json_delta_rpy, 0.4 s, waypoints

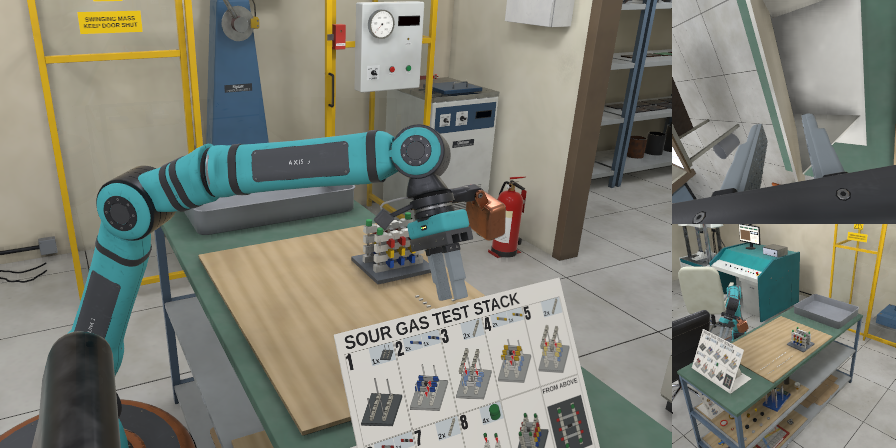R 891 28 280, 37 -33 -87, -65 57 -49, 34. Base. Camera 1065 -829 758, -37 84 -39, 92 40 1

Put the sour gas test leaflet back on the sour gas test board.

{"arm": {"position": {"x": 13.9, "y": -16.9, "z": -37.0}, "rotation": {"roll": -0.5, "pitch": 0.1, "yaw": 0.0}}, "base": {"forward": 0.2, "left": -0.1, "turn_left": 0.0}}
